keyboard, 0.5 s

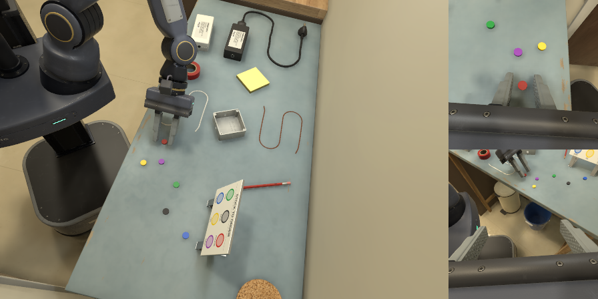R -390 454 227, 67 64 38, 49 1 -87, 110. L -87 635 386, -15 75 -64, -98 0 22, 30. Camera 656, 10 86 49, 99 -11 0

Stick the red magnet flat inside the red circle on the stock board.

L> f7 x30
